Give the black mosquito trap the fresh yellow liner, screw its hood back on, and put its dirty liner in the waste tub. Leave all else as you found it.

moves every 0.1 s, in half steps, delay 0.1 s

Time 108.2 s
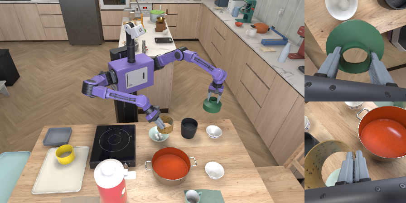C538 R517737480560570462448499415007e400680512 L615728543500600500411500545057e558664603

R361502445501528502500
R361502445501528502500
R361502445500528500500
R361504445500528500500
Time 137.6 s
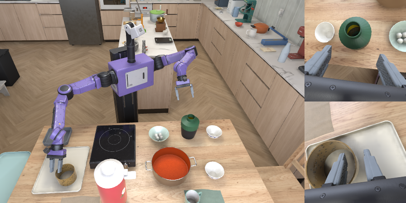C538 R362771421496577436400500507036e354709537 L564720538521585452403525501094e584678642

hold
hold
hold
R500500500500500500464
hold
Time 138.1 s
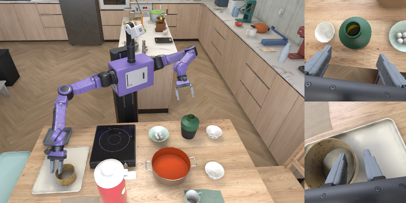C538 R362772421496577436400500507036e354709537 L564720538521585452403525501094e584678642

R500500500
hold
R500484500
R500456500
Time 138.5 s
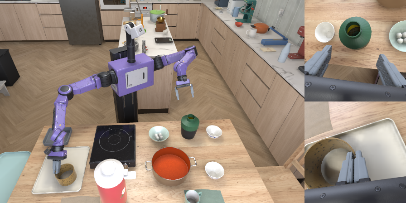C538 R362772421496577436400500507006e354709537 L564720538521585452403525501094e584678642

R500422504
R501396511
R501390530e477492536
R501398559501502502500e467494555
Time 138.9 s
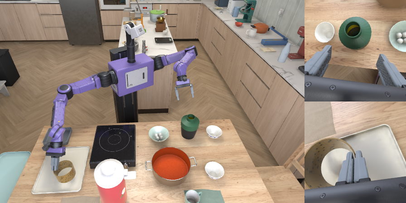C538 R362760422496577436400500507006e352709541 L564720538521585452403525501094e584678642

R500418590e460496580
R501442612
R501462624501500502500
R500482631501500502500
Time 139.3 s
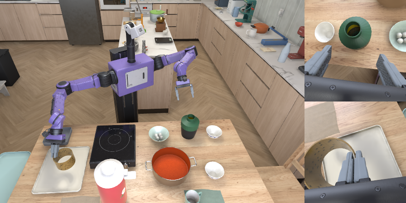C538 R362746437494576436400499508006e345709556 L564720538521585452403524501094e584678642

R502494634
R502500634501502502500e484502626
R502502623
R502504602
